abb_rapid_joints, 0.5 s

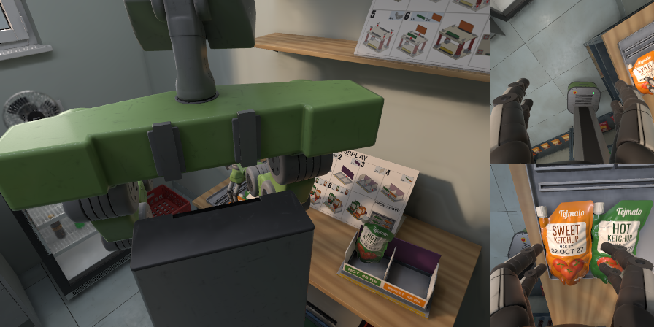R joints -3 20 39 31 141 114 -157, 590 -178 91, -6 -3 -100, 53 -85 0, 88, tips 18 -52 147, 18 52 147, -18 52 146, -18 -52 147. L joints -3 21 66 22 126 141 -142, 611 171 280, 0 0 -100, 0 -100 0, 126, tips 18 74 147, 18 -74 147, -18 -74 147, -18 74 147. Torso joints 828. Base. Camera -429 26 931, 82 -18 -54, -24 -97 -5
T_ROB_R: MoveAbsJ [-3.3,20.0,38.8,31.0,140.5,114.0,-156.6], vmax, fine, tool0;
T_ROB_R: g_MoveTo 88.1;
T_ROB_R: Set_thumb [18.4,-52.0,146.5];
T_ROB_R: Set_index [18.4,52.1,146.6];
T_ROB_R: Set_middle [-18.4,52.0,146.2];
T_ROB_R: Set_ring [-18.4,-52.1,146.5];
T_ROB_L: MoveAbsJ [-2.6,21.5,65.7,22.0,125.7,140.5,-141.7], vmax, fine, tool0;
T_ROB_L: g_MoveTo 126.1;
T_ROB_L: Set_thumb [18.4,74.0,146.6];
T_ROB_L: Set_index [18.4,-74.1,146.5];
T_ROB_L: Set_middle [-18.4,-74.1,146.5];
T_ROB_L: Set_ring [-18.4,74.1,146.5];
Set_torso [827.8];
Set_base [0.0,0.0,0.0];

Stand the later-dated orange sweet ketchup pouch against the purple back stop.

T_ROB_R: MoveAbsJ [-3.5,20.4,38.5,30.8,140.5,113.9,-156.4], vmax, fine, tool0;
T_ROB_R: g_MoveTo 87.9;
T_ROB_R: Set_thumb [18.3,-52.6,146.0];
T_ROB_R: Set_index [18.4,52.4,146.8];
T_ROB_R: Set_middle [-18.4,51.7,146.2];
T_ROB_R: Set_ring [-18.4,-52.6,146.8];
T_ROB_L: MoveAbsJ [-2.5,21.7,65.4,21.9,125.8,140.4,-141.8], vmax, fine, tool0;
Set_base [-21.0,-24.9,2.5];
